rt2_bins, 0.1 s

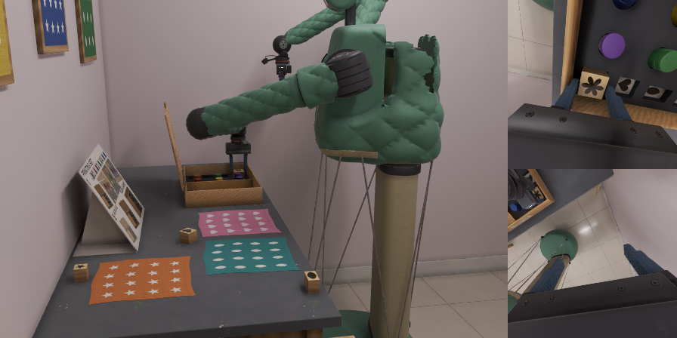R 321 -586 393, 0 0 -100, 0 -100 0, 110. L 512 -370 52, 0 1 -100, 97 24 0, 51. Base. Camera 223 1929 635, 9 -97 -24, -100 -9 -1

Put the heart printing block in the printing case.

0 128 128 128 128 128 128 0 128 129 131 128 128 128 114 128 128 128
